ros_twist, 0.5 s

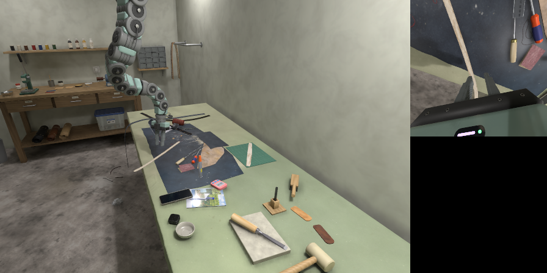R 193 149 113, -15 -14 -98, 65 -76 1, 32. Base. Camera -31 -1255 775, 33 85 -41, 93 -36 -1

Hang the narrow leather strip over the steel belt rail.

twist: {linear: {x: -0.068, y: 0.028, z: -0.013}, angular: {x: -0.03, y: 0.05, z: -0.03}}
gripper: {position: 0.032}
cmd_vel: {linear: {x: 0.000, y: 0.000}, angular: {z: 0.000}}
